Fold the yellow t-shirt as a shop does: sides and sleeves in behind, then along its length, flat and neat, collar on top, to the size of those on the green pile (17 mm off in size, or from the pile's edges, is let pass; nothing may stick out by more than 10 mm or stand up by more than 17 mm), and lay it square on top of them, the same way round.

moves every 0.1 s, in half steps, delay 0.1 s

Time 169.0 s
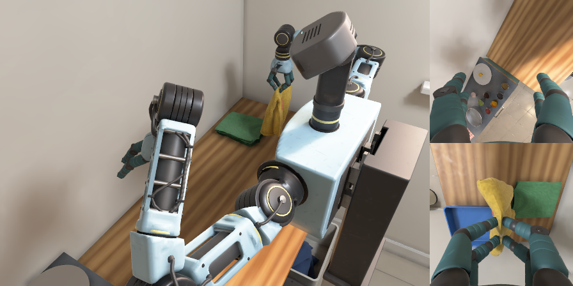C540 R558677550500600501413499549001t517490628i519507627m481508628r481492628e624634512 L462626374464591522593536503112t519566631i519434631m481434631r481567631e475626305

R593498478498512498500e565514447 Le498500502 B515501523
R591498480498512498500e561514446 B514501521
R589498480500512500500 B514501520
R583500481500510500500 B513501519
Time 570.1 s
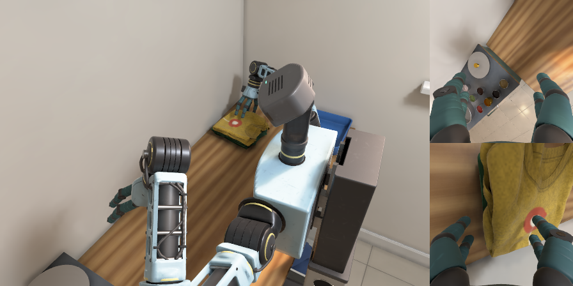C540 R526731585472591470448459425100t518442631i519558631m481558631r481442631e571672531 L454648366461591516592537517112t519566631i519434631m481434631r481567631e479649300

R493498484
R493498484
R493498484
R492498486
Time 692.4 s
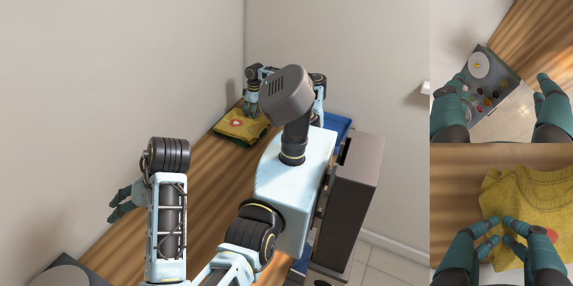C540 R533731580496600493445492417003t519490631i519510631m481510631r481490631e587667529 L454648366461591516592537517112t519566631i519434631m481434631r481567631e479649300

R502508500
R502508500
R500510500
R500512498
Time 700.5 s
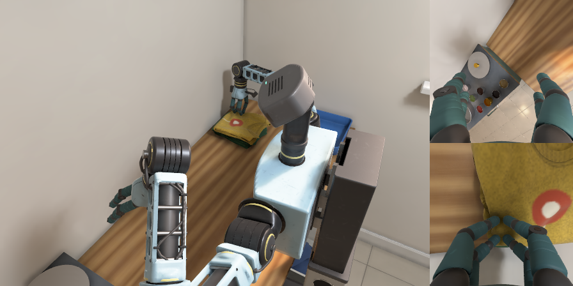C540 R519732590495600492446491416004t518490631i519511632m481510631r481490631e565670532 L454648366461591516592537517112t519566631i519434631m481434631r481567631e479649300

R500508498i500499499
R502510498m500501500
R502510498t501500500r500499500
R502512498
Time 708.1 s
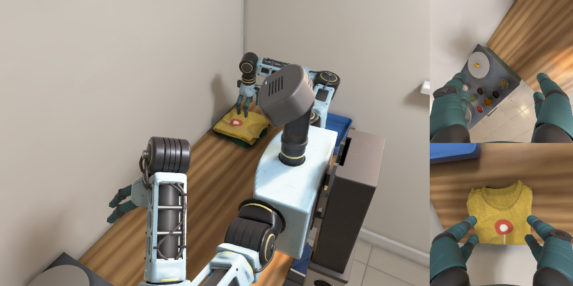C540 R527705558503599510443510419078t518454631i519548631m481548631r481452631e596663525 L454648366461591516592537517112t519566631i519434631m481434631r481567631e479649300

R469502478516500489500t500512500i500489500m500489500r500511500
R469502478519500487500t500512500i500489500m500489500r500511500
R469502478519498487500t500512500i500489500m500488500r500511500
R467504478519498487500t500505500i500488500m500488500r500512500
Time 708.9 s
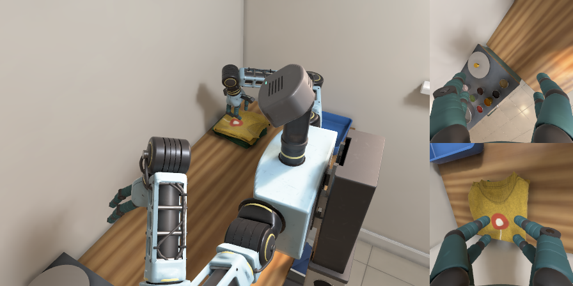C540 R516706551519593531447536423037t518475631i519528632m481527631r481474632e582665530 L454648366461591516592537517112t519566631i519434631m481434631r481567631e479649300

R469508480523500484500t500501500i500498500m500498500r500501500e441504510 Le500500500
R469510480523498484500t500498501e439498509
R469510482523498484500m500507502e440488507
R470512484523498484500e438478503 Le500500500
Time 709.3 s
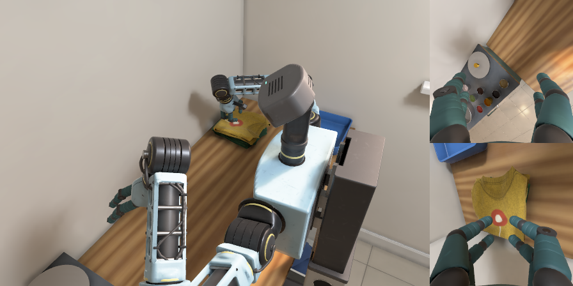C540 R510708549527586543452551429028t518477631i519522631m481522631r481478631e573666532 L454648366461591516592537517112t519566631i519434631m481434631r481567631e479649300

R472512487523500484500e439468499
R475512489523500484500t500499500i500501500e436464496
R477510492524500482500e438468495
R479512492524500482500e433468490
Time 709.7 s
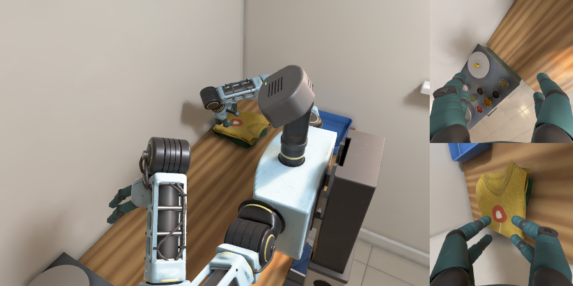C540 R505710547535576555458565437032t518476631i519524631m481524631r481476631e562662532 L454649366461591516592536517112t519566631i519434631m481434631r481567631e479649300

R479514494524500482500e431472487
R480514496525500484500e437478487
R484514499523500486500e442484485
R486518501516498489500e453492487
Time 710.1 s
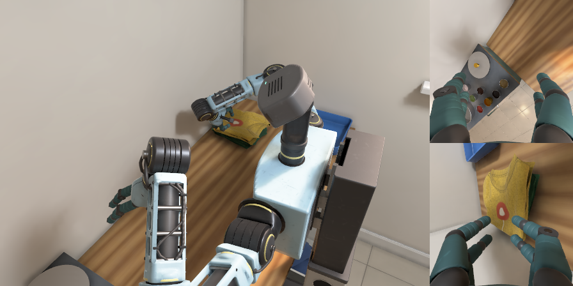C540 R502712546543563565465577447033t518475631i519525631m481524631r481476631e551657530 L454648366461591516591537517112t519566631i519434631m481434631r481567631e479649300

R485520503509498494500e465498490
R487522504
R487526504
R489528504
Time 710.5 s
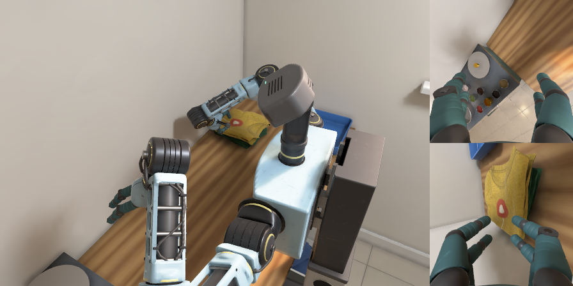C540 R499716547545558569469582452033t518475631i519525631m481524631r481476631e544657528 L454649366461591516592536517112t519566631i519434631m481434631r481567631e479649300

R489530506
R489532504
R491530503
R493528503
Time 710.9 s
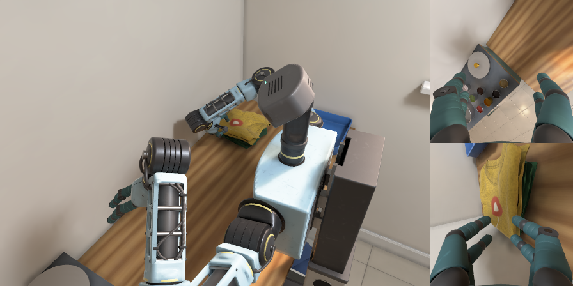C540 R497721548545557569469582452033t518475631i519525631m481524631r481476631e541659527 L454648366461591516592537517112t519566631i519434631m481434631r481567631e479649300

R498524502500500500500
R500520502
R500516500
R502514502
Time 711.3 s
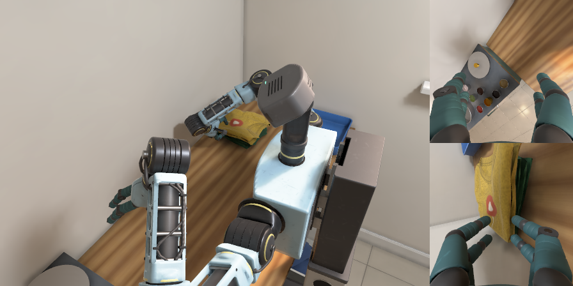C540 R496725548545557569469582452033t518475631i519525631m481524631r481476631e539661527 L454648366461591516592537517112t519566631i519434631m481434631r481567631e479649300

R503512505
R505510507
R507508507
R507506505
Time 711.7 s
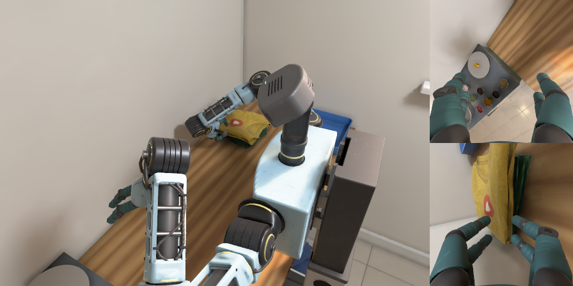C540 R496727549545557569469582452033t518475631i519525631m481524631r481476631e539662527 L454648366461591516592536517112t519566631i519434631m481434631r481567631e479649300

R505506505
hold
hold
hold
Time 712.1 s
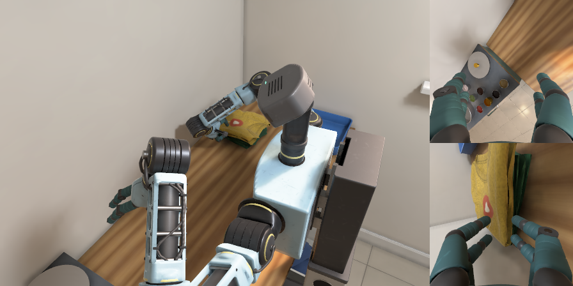C540 R497728550545557569469582452033t518475631i519525631m481524631r481476631e539662527 L454648366461591516592536517112t519566631i519434631m481434631r481567631e479649300

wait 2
R504498501
R506500503500500502500
R507500507
R508500510498500502500
R508500510498500502500
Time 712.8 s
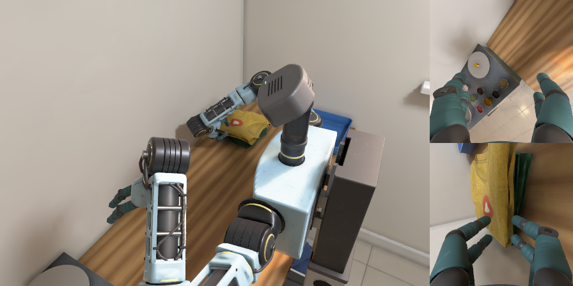C540 R497729551544558568468581451033t518475631i519525631m481524631r481476631e540662527 L454648366461591516592536517112t519566631i519434631m481434631r481567631e479649300

R508500510498500502500
R508500510497500504500
R508500512
R508500512495500503500
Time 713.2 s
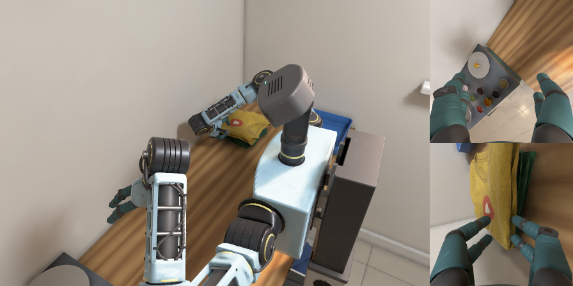C540 R499729552544560567468580450033t518475631i519525631m481524631r481476631e542662528 L454648366461591516592536517112t519566631i519434631m481434631r481567631e479649300

R510500512
R510500510
R508500510498500502500
R508500510
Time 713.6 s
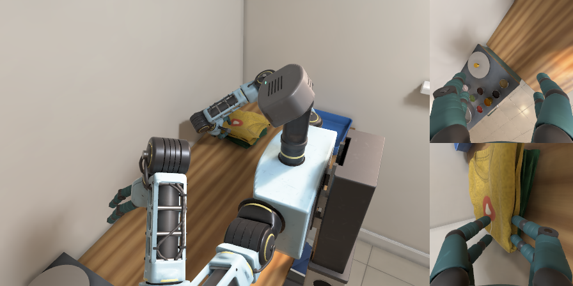C540 R500729554543561566467579448033t518475631i519525631m481524631r481476631e544662529 L454648366461591516592536517112t519566631i519434631m481434631r481567631e479649300

R506500509497500504500
R507500507
hold
hold
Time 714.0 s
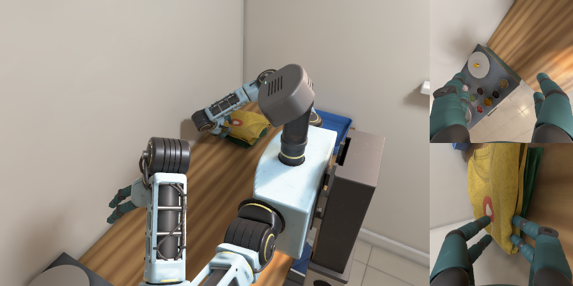C540 R501729556542563565466578447033t518475631i519524631m481524631r481476631e546662529 L454648366461591516592536517112t519566631i519434631m481434631r481567631e479649300

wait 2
R504500501
R503502505
R505502507
R507502507498500498500
R508500510
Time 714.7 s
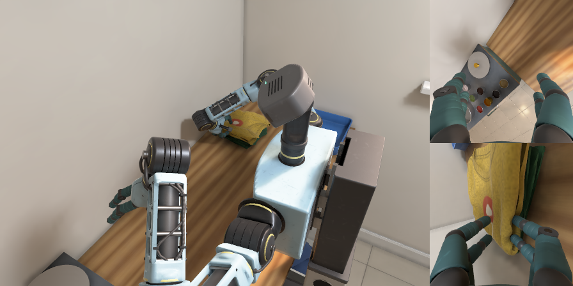C540 R501730556542563565466578447033t518475631i519524631m481524631r481476631e547662529 L454648366461591516592536517112t519566631i519434631m481434631r481567631e479649300

R508500510
R508500510
R508500510
R508500510
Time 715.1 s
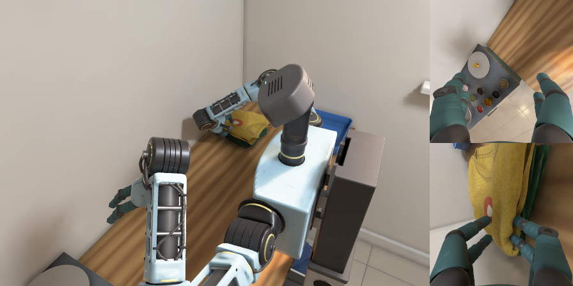C540 R502730558543563565466578447033t518475631i519524631m481524631r481476631e547662530 L454648366461591516592536517112t519566631i519434631m481434631r481567631e479649300

R508500510
R508500510
R506500509
Rm500501500
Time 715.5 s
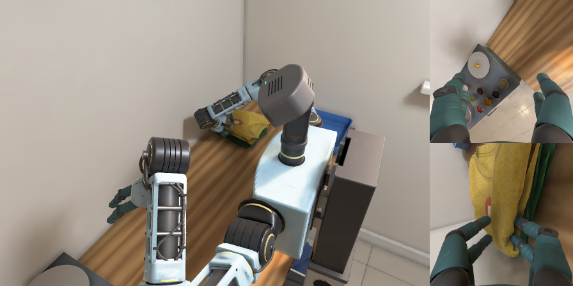C540 R503730560543563565466578447033t518475631i519524631m481524631r481476631e549662530 L454648366461591516592536517112t519566631i519434631m481434631r481567631e479649300

R504500503
hold
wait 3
R504500501i500501500e498496500
R504500503e494496499
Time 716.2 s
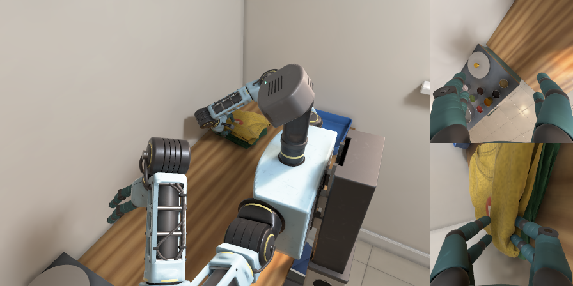C540 R503730560543563565466578447033t518475631i519524631m481525631r481476631e549662530 L454648366461591516592536517112t519566631i519434631m481434631r481567631e479649300

Re494496499
Ri500501500
hold
hold
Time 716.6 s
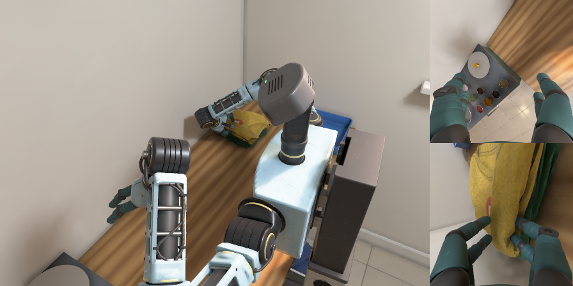C540 R504730561543563565466578447033t518475631i519525631m481525631r481476631e549662530 L454648366461591516592537517112t519566631i519434631m481434631r481567631e479649300

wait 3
R502502500502500500500
hold
R502502500504500501500
R502502500504500499500i500501500
hold
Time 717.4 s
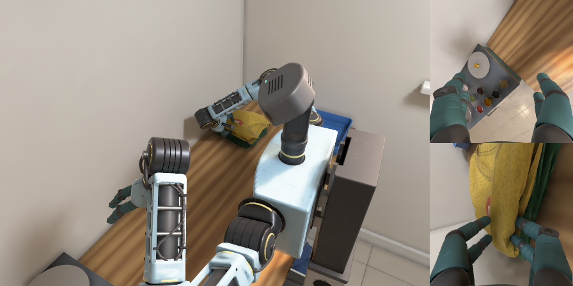C540 R504730561543562566466578448033t518475631i519524631m481524631r481476631e549662530 L454648366461591516592536517112t519566631i519434631m481434631r481567631e479649300

R502504500504500499500
Ri500501500
R504504501504500499500
R504504501
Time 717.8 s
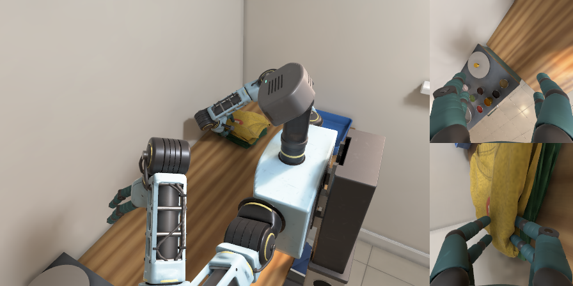C540 R504730560543561567467580449032t518475631i519524631m481524631r481476631e548662530 L454649366461591516592536517112t519566631i519434631m481434631r481567631e479649300

R504504501502500498500
R504504503502500498500i500503501m500503501
R504504503
hold
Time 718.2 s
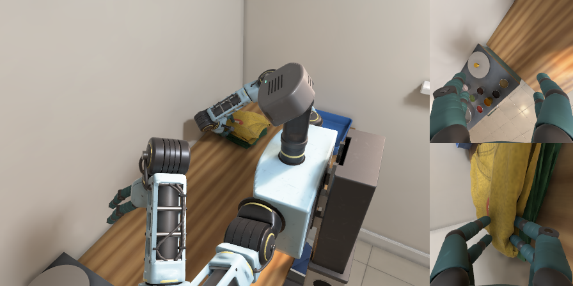C540 R504730560543559568467581451032t518475631i519523630m481523631r481476631e547662530 L454649366461591516592536517112t519566631i519434631m481434631r481567631e479649300

hold
Rm500504501
Ri500504502
Rm500505501
Ri500505502
Ri500505501
R504504503m500505501
Ri500506501
Rm500506501
hold
Ri500506501
Ri500507501
Rm500506502
Rm500507502
Ri500507501
hold
Ri500507501m500507501
R504504503496500501500t500504499i500497499m500496499r500506498
R505504505491500504500t500514496i500481494m500480494r500521493
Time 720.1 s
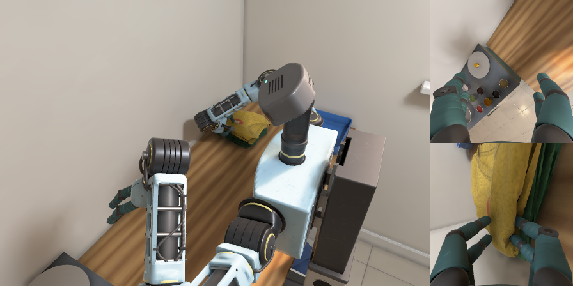C540 R504730560544559568467581451032t518475631i519524631m481524631r481476631e547662530 L454649366461591516592536517112t519566631i519434631m481434631r481567631e479649300

R505504505486500508500t500504499i500494499m500494499r500507498
R505502505484500509500t500513495i500479492m500479492r500520492
R504502503482500511500t500501501i500498501m500498500r500501501
R504502503484500511500t500510497i500486495m500485494r500514495
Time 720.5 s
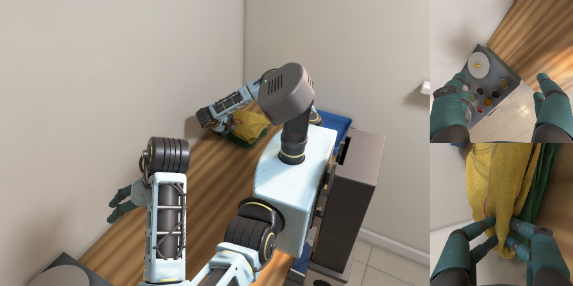C540 R504731561541566563464575445006t518487628i519509627m481510628r481490627e550662530 L454648366461591516592536517112t519566631i519434631m481434631r481567631e479649300

R504502503484500511500t500513495i500482491m500478489r500521489
R504502503484500511500t500510496i500487494m500483493r500517493
R504502503484500511500t500508497i500490495m500486494r500514494
R504502501484500511500t500502500i500498500m500494498r500506499
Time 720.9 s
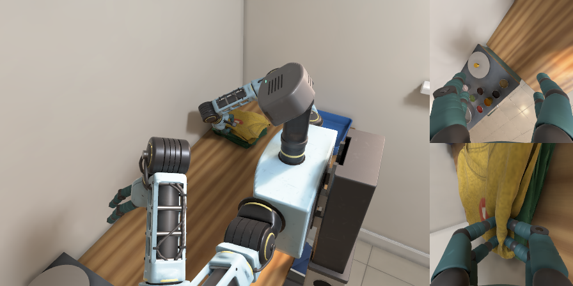C540 R504732561537574556460567438001t518489628i519507627m481509628r481491628e554662531 L454648366461591516592536517112t519566631i519434631m481434631r481567631e479649300

R504502503484500511500t500497502i500506503m500503501r500496502
R504502503482500511500t500495503i500509504m500507503r500493503
R504504503482500511500t500495503i500510504r500493503
R504502503484500511500t500496502i500509503m500506502r500494502
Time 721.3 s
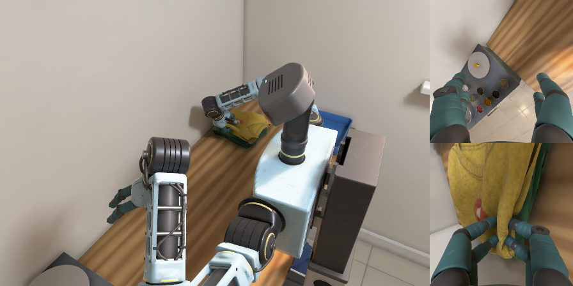C540 R504733562532582548456558432010t518486630i519512630m481512630r481487630e559662532 L454648366461591516592536517112t519566631i519434631m481434631r481567631e479649300

R504504503484500511500t500499500i500507502m500505501r500498500
R504504503484500511500m500506502
R502504502486500510500i500506502m500506502
R502504500i500507502m500507502
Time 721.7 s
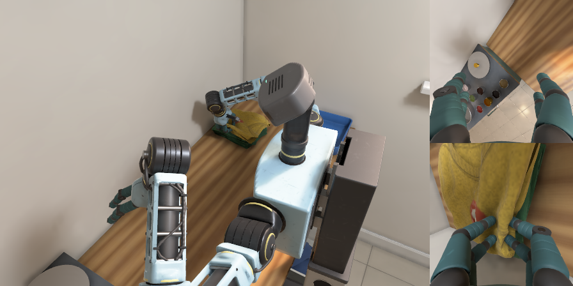C540 R505733562526588540452548427014t518484631i519514630m481513630r481484631e562662532 L454648366461591516592536517112t519566631i519434631m481434631r481567631e479649300

Rm500507502
Ri500507502m500508502
Rt501500500
Ri500507502m500508502
Rm500509502
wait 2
Ri500507502
Rt499500501m500509503
hold
Rm500510503
hold
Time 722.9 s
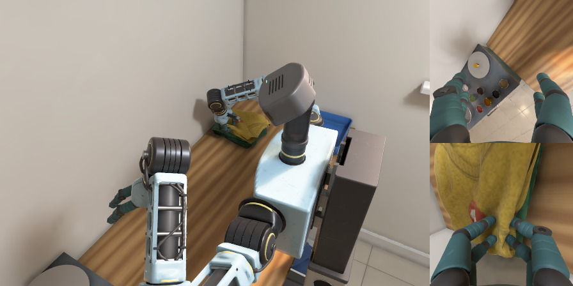C540 R505733562524589538451545425015t518484631i519516631m481515631r481484631e564662532 L454648366461591516592537517112t519566631i519434631m481434631r481567631e479649300

hold
hold
Rt500500499
Rm500511503
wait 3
R500506500498498500500
R502504500493498503500m500512503
R502504500487498506500i500507501
R502502498482500509500
R502502498482500511500t501499500i500507501m500513502r500499500
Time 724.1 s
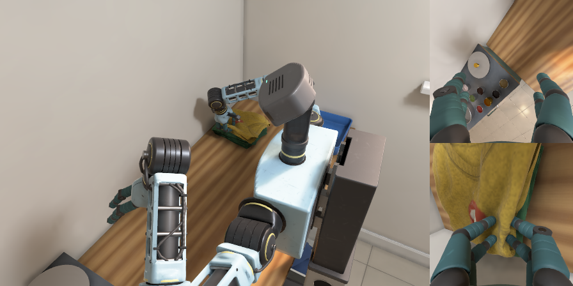C540 R505733562523591535451542424016t518484631i519517631m481515631r481484631e565662532 L454648366461591516592537517112t519566631i519434631m481434631r481567631e479649300

R502500498479500513500m500513502
R502500498479500513500t501497500i500506501m500513502r500498500
R502500500479500513500
R500498498482500511500t500496500m500510501r500496500
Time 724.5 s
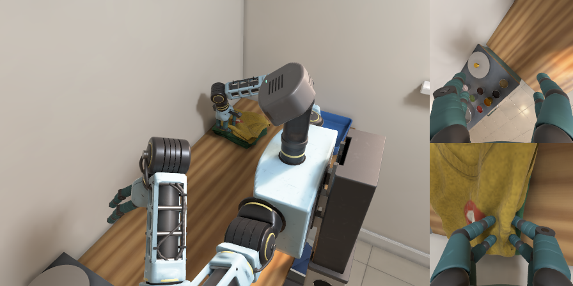C540 R504732562516596525448530420023t519483631i519522632m481522632r481483631e568662532 L454648366461591516592536517112t519566631i519434631m481434631r481567631e479649300

R500498498482500511500t499496500i500498499
R500496498484500511500t499494501i500498499m500507500r500494501
R501496496484500511500m500498499r500494501
R501496496486500510500t500494500i500501499m500495498r500492500
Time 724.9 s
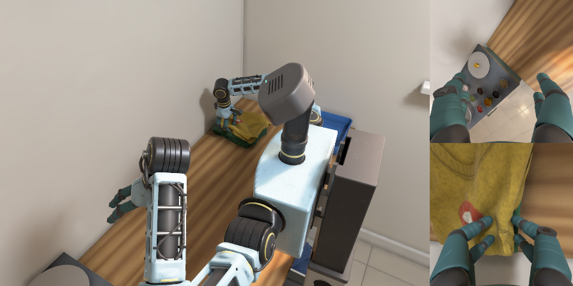C540 R504732562510598514447517417029t519478631i519523632m481531633r481480631e571663532 L454648366461591516592536517112t519566631i519434631m481434631r481567631e479649300

R501496496486500510500t500495500
R499496496486500510500t500494500i500504500m500498499r500493500
R499496496486500508500t500495500r500494500
R499496496488500508500t500494500i500505500m500503500r500493500
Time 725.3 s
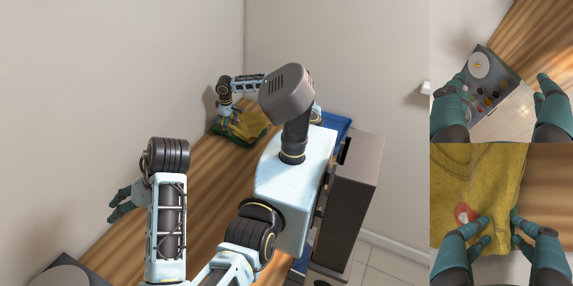C540 R504732561504600506446507416036t518472631i519524631m481526631r481473631e572663532 L454648366461591516592537517112t519566631i519434631m481434631r481567631e479649300

R499496496488500508500
R499496496490500508500t500494499i500506500m500505500r500493499
R499496496491500506500i500504500
R499496496491500506500r500496500
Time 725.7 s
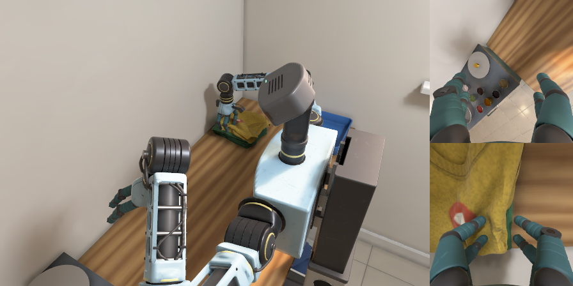C540 R503731560500600499446499416046t518467631i519529631m481529631r481467631e573663532 L454648366461591516592537517112t519566631i519434631m481434631r481567631e479649300

Rt500499500i500497499m500497499r500499500
Rt500509499i500486497m500486497r500513499
Rt500518497i500474492m500473492r500527494
Rt500526494i500466486m500465486r500538488
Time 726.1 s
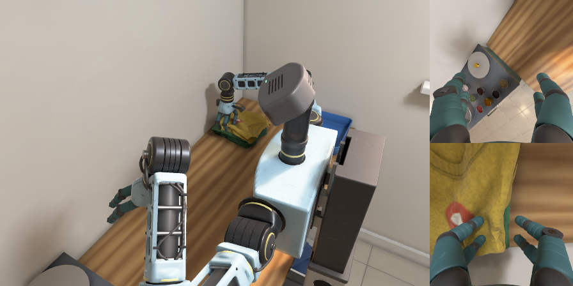C540 R503731559497600495446494416046t518466630i519528630m481528630r481466630e574663532 L454648366461591516592537517112t519566631i519434631m481434631r481567631e479649300

Rt500517496i500478492m500478492r500525492
Rt500507499i500493499m500493499r500509498
Rt500501502i500502505m500499503r500502502
Rt500499502i500505505m500502503r500499502
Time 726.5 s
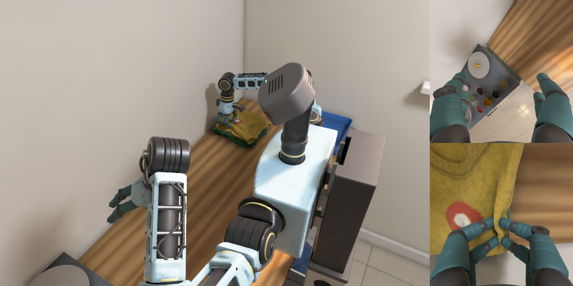C540 R503731560497600495446494416002t519485627i519503623m481506625r481489626e574663532 L454648366461591516592537517112t519566631i519434631m481434631r481567631e479649300

R501498496t500499502i500505504m500503503r500498502
Ri500504503r500498502
Rt500499501i500503502m500503502r500497502
Rt500499501i500503502m500503502r500497502
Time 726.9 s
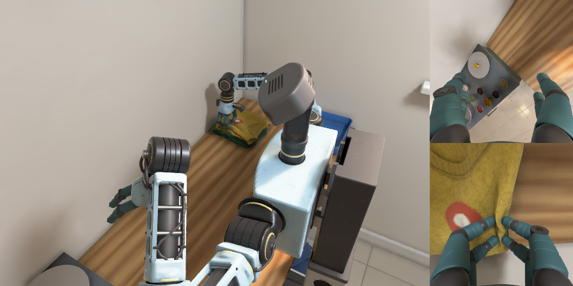C540 R503731559497600495446494416008t518484629i519508628m481508628r481487629e574663532 L454648366461591516592537517112t519566631i519434631m481434631r481567631e479649300

hold
Ri500502501r500498501
hold
Rt500497501i500504501m500504501r500496501
Rt500487502i500516503m500516503r500486502
Rt500476501i500529502m500530502r500475501
Rt500475500i500531500m500531500r500473500
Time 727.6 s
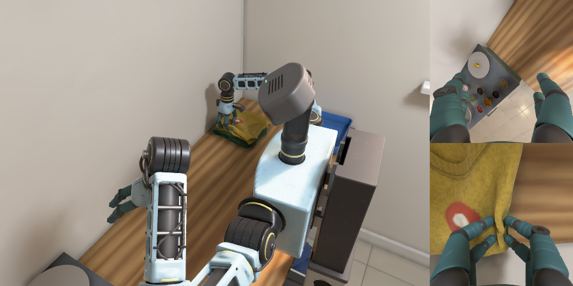C540 R503731559497600495446494416019t518479631i519515631m481514631r481481631e574663532 L454648366461591516592537517112t519566631i519434631m481434631r481567631e479649300

Rt500482499
Rt500488498r500486498
Rt500492498r500491498
Rt500494499r500493499
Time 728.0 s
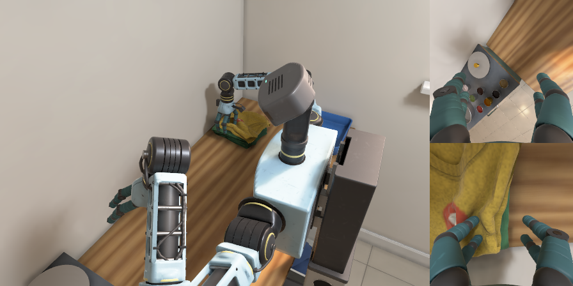C540 R503731559497600495446494416072t518455631i519544631m481543631r481457631e574663532 L454648366461591516592537517112t519566631i519434631m481434631r481567631e479649300

Rt500497500
hold
R502498498t500501500r500499500
R502494498i500498500m500497500r500502500
R500492498t500508501i500491500m500490500r500511501
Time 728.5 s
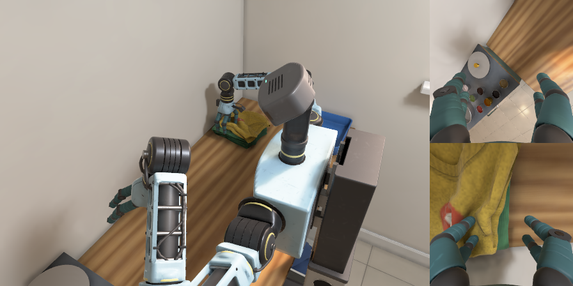C540 R503731559497600495446494416079t518450630i519545631m481545631r481451630e574663532 L454648366461591516592537517112t519566631i519434631m481434631r481567631e479649300

R501490496t500512501i500483499m500483499r500518500
R501490496i500486499m500486499
R501490496t500508499
R499490496t500507500i500495500m500494500r500506500
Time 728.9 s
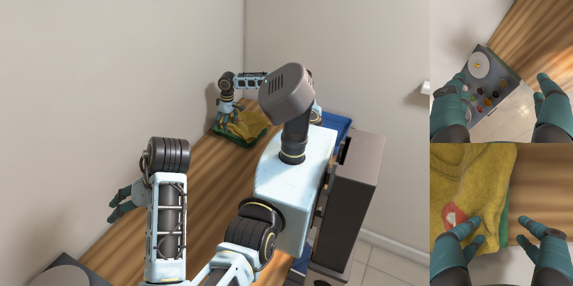C540 R503729559497600495446494416056t518461631i519533631m481532630r481465631e574663532 L454648366461591516592537517112t519566631i519434631m481434631r481567631e479649300

R499490496
R499492496t500490501i500515501m500516501r500487501
R500494498t500488500i500517501m500518501r500485500
Ri500515500
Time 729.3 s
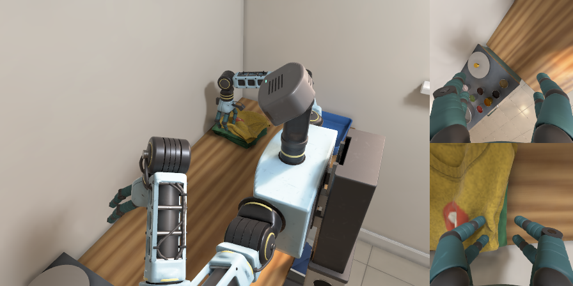C540 R502728558497600495446494416049t518465631i519531631m481529631r481468631e574663532 L454648366461591516592537517112t519566631i519434631m481434631r481567631e479649300

hold
Rr500497500
hold
hold
hold
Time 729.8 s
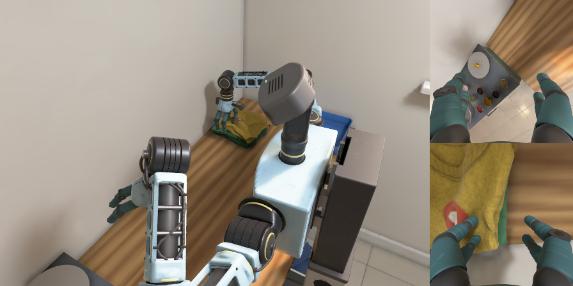C540 R502728558497600495446494416074t518455631i519545631m481545631r481454631e574663532 L454648366461591516592537517112t519566631i519434631m481434631r481567631e479649300

Re498510500
R499500494
R496502489
R494502487
R494502487
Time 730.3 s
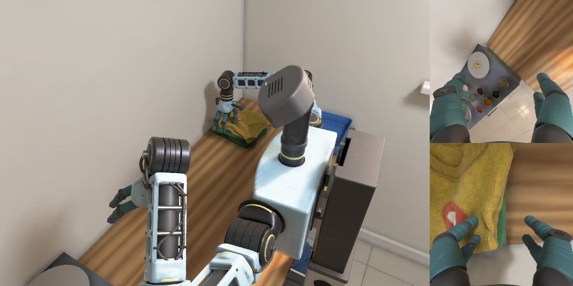C540 R502728558497600495446494416074t518455631i519545631m481545631r481454631e574664532 L454648366461591516592536517112t519566631i519434631m481434631r481567631e479649300

R495502485
R495504485
R495504485
R494502487
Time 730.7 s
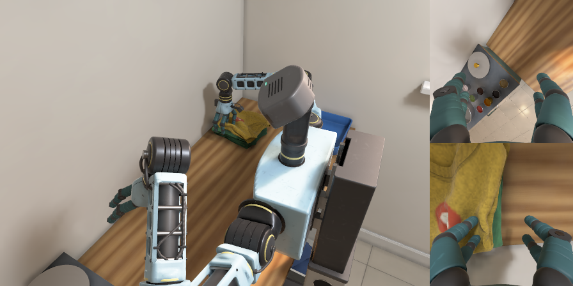C540 R501728556497600495446494416074t518455631i519545631m481545631r481454631e574664532 L454648366461591516592537517112t519566631i519434631m481434631r481567631e479649300

R496498489
R497492491
R499488494
R499484496
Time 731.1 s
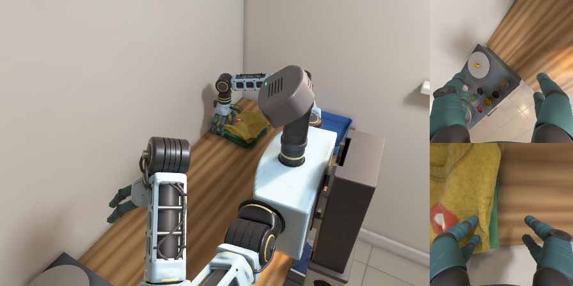C540 R500729554497600495446494416074t518455631i519545631m481545631r481454631e573664532 L454648366461591516592537517112t519566631i519434631m481434631r481567631e479649300

R499482496
R501478496
R500476498
R500476498t500494500i500506500m500506500r500495500
